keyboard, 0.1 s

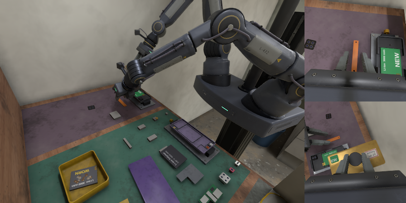R -70 283 777, -51 83 -22, -40 0 92, 32. L -119 388 613, -37 80 47, 79 0 62, 34. Base. Camera 423, 5 55 83, 100 -9 0

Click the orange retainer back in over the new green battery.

R> x32 L> f5 w1
